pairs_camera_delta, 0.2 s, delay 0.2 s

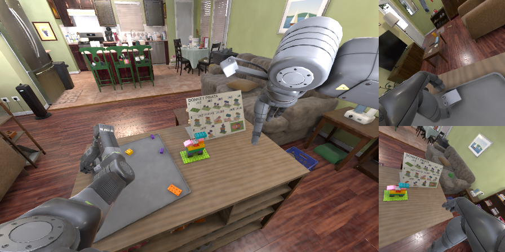R 187 3 393, 0 81 59, 43 -53 73, 96, tips 15 -12 123, 21 106 124, 4 106 125, -13 107 122, -28 104 102. L -500 218 756, 0 81 59, 75 -39 53, 47, tips 15 -16 125, 23 -78 126, 7 -77 126, -10 -41 66, -22 -40 59. Base. Camera 662, 0 -81 -59

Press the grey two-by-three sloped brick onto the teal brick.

L: position x=+0 y=+11 z=+8 rotation rx=-0.2 ry=-0.6 rz=+0.1 grip=-13 thumb thumb_x=+0 thumb_y=-5 thumb_z=+0 index index_x=+1 index_y=+9 index_z=+0 middle middle_x=+0 middle_y=+9 middle_z=+0 ring ring_x=+0 ring_y=+0 ring_z=+0 little little_x=+0 little_y=+0 little_z=+0 | base forward=+0 left=+0 turn_left=+0.0
